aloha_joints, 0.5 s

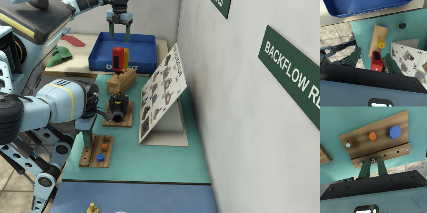R joints 122 66 -110 137 77 -77 73, 350 -271 30, 0 0 -100, -2 -100 0, 20. L joints 136 56 -81 125 -69 102 -36, 389 234 250, 0 0 -100, 95 -32 0, 69. Torso joints 369. Base. Camera 580 -1047 703, 2 84 -54, 100 3 8
[2.367, 0.970, -1.414, 2.188, -1.213, 1.788, -0.623, 0.63, 2.126, 1.157, -1.925, 2.390, 1.341, -1.341, 1.274, 0.18, 0.369, 0.000, 0.000, 0.000]

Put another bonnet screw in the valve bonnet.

[2.366, 0.970, -1.415, 2.188, -1.213, 1.788, -0.623, 0.63, 2.123, 1.156, -1.926, 2.389, 1.338, -1.339, 1.274, 0.06, 0.369, 0.000, 0.000, 0.000]
